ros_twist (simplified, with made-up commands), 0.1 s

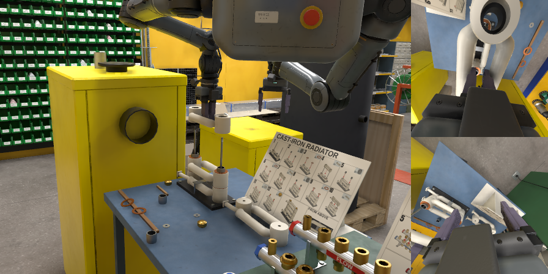R 534 6 347, 0 0 -100, 0 -100 0, 94. L 416 250 317, 0 0 -100, -66 75 0, 17. Base. Camera -940 15 608, 95 17 -26, 18 -98 3

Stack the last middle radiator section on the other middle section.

right_twist: {linear: {x: 0.000, y: 0.000, z: 0.000}, angular: {x: 0.00, y: 0.00, z: 0.00}}
right_gripper: {position: 0.094}
left_twist: {linear: {x: 0.000, y: 0.000, z: 0.000}, angular: {x: 0.00, y: 0.00, z: 0.00}}
left_gripper: {position: 0.023}
cmd_vel: {linear: {x: 0.000, y: 0.000}, angular: {z: 0.00}}
